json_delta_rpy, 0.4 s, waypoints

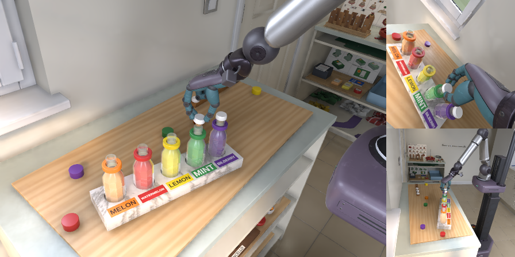R 489 140 1046, 1 0 -100, 96 30 1, 21, tips 15 27 124, 24 63 126, 6 64 125, -10 43 56, -22 42 51. Base. Camera 86 649 1491, 51 -62 -60, -73 -68 7

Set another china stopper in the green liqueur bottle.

{"arm": {"position": {"x": 2.9, "y": 0.5, "z": -4.9}, "rotation": {"roll": -1.2, "pitch": 4.8, "yaw": 0.0}, "grip": 0.07, "thumb": {"thumb_x": 2.2, "thumb_y": 17.2, "thumb_z": -4.9}, "index": {"index_x": -2.1, "index_y": -8.9, "index_z": -3.2}, "middle": {"middle_x": -0.4, "middle_y": -7.7, "middle_z": -3.7}, "ring": {"ring_x": -0.4, "ring_y": -0.5, "ring_z": -0.2}, "little": {"little_x": 0.4, "little_y": 0.0, "little_z": -0.1}}, "base": {"forward": -0.1, "left": -0.1, "turn_left": 0.0}}
